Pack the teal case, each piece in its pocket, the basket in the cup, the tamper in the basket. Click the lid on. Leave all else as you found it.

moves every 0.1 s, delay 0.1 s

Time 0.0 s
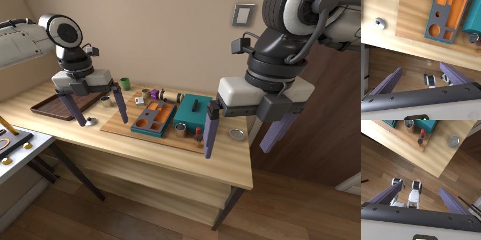C542 R532571299500600500599500511128e605516288 L435584338500600500599500512128e393527276 E494542

hold
B501500497
B503500489
B505500479
L501500501 B507500468
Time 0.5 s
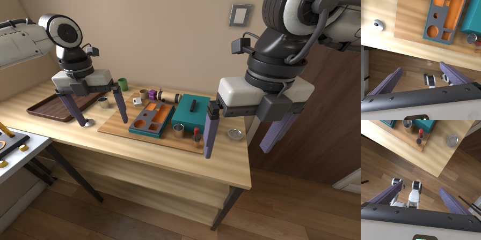C542 R532571299500600500599500511128e605516288 L435584338500600500599500512128e393527276 E494542

R501500500 B510500458
B512499450
B514499443
L501500500 B516499436
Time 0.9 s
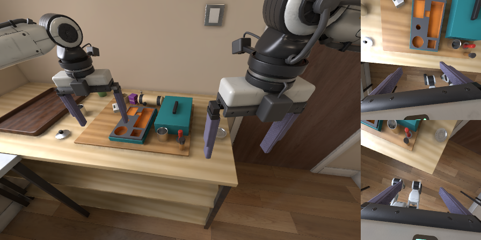C542 R532571299500600500599500511128e606516288 L435584338500600500599500512128e393527276 E494542

L501500500 B517499430
B518499426
R501500500 L501500500 B518499424
B518499423
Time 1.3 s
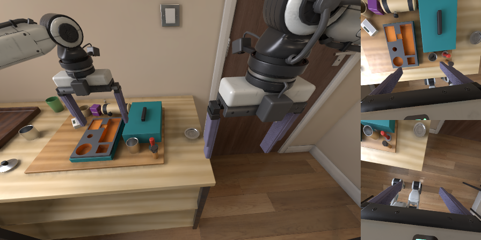C542 R532571299500600500599500511128e606516288 L435584338500600500599500512128e394527276 E494542

B518498424
B518498426
B518499429
B516499433
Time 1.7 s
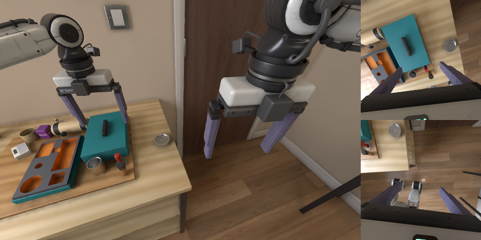C542 R532571299500600500599500511128e606516288 L435584338500600500599500512128e393527276 E494542

B514499440
R500500499 B512500448
B511500456
L499500500 B509500465
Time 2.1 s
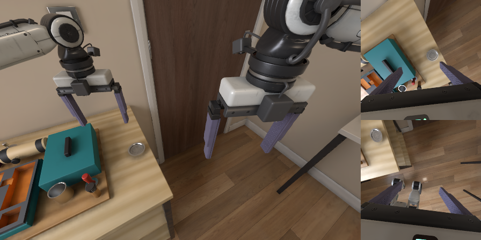C542 R532571298500600500599500511128e606516288 L435584338500600500599500512128e394527276 E494542

L499500500 B506500475
R499500500 B503500485
L498500499
hold
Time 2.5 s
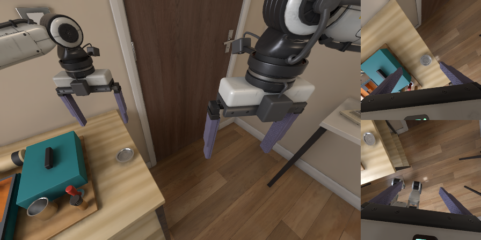C542 R532571298500600500599500511128e605516288 L435584338500600500599500512128e393527276 E494542

hold
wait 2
E504500
E521498
E549494
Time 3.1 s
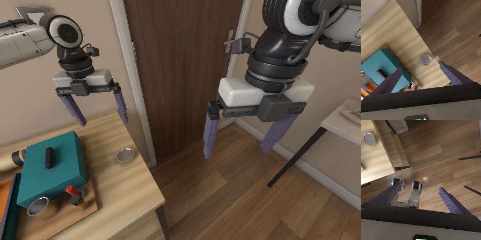C542 R533571298500600500599500510128e606516287 L436585338500600500599500511128e394527277 E494541

E583490
E612487
E631485
E638484
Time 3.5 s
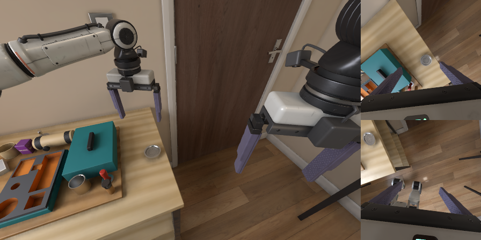C539 R556572281500600500596500474128e620517244 L480586354500600500597500474128e419528312 E516539

E632484
E613486
E584490
hold
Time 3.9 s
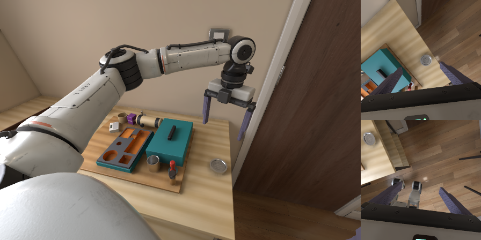C535 R576573243500600500568500427128e611518177 L550587345500600500568500427128e476530342 E548535

hold
hold
hold
hold
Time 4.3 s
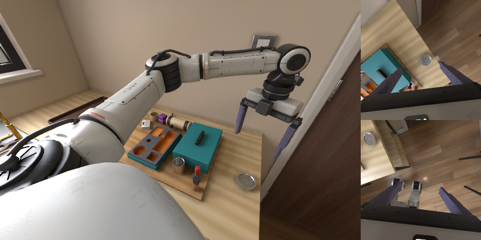C535 R577574234500600500559500419128e604519165 L563587338500600500559500419128e489530344 E554534

hold
hold
L497495499500500500496
L492492497500499500486
L481497493500498500500
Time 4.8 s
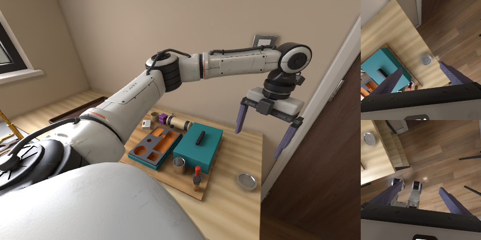C535 R577574234500600500559500419128e604519165 L562586337500600500560500420128e488529344 E554534

L469505489500497500474
L461510487500496500500
L457513485500495500487
L456514484499495501500e462504507
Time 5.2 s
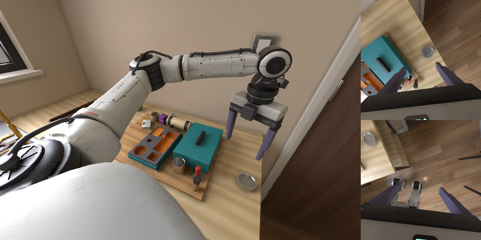C535 R577574234500600500559500419128e604519165 L546589331501600501564500423089e473532349 E554534

L455514484499495501488
L455513484499495501500
L456514485499495501488
L459518486499495501500
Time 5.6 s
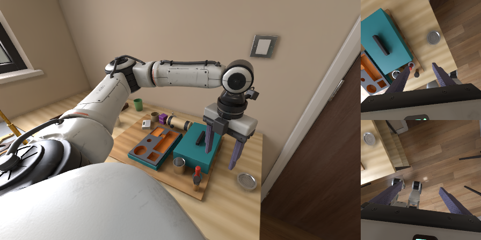C535 R577574234500600500559500419128e604519165 L526595325501600500570500429065e455535350 E554534

L463522487500496501491
L474525491500497501500
L485526495499497501500
L494521497499498500500
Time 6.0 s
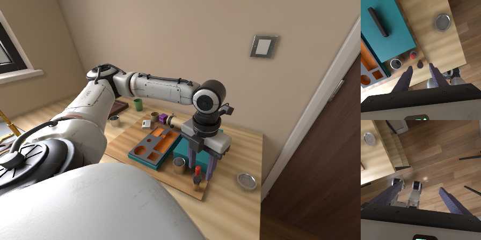C535 R577574234500600500559500419128e604519165 L514606320500600500574500433056e445540349 E554534

L498513499500499500500
L499506500
L500502500500500500497
hold
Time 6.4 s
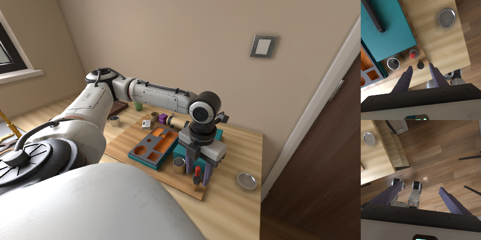C535 R577574234500600500559500419128e604519165 L514610320500600500575500433056e444541349 E554534

hold
hold
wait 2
L500507501
L500514501500500500492
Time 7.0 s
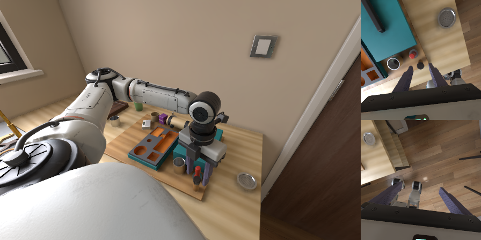C535 R577574234500600500559500419128e604519165 L514610320500600500574500433053e444541349 E554534

L500520501
L500523500500500500489
L500519500e503502501
L500513500
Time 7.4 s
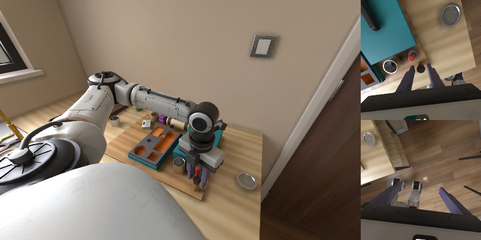C535 R577574234500600500559500419128e604519165 L514619320500600500575500433042e445543349 E554534

L500506500
hold
hold
L500500500500500500480
hold
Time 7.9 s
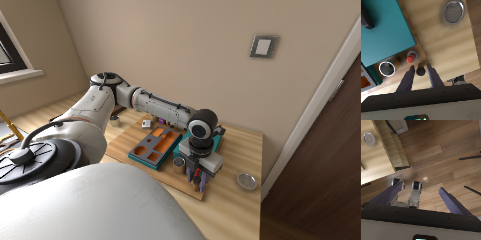C535 R577574234500600500559500419128e604519165 L514622320500600500575500433042e445544349 E554534

hold
hold
L500500500500500500492
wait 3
L500492500
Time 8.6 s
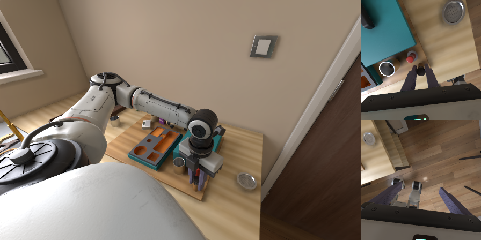C535 R577574234500600500559500419128e604519165 L514622320500600500575500433027e445544349 E554534

L500483501
L496471504500497500500
L490464510500495501500
L481472520500494501500
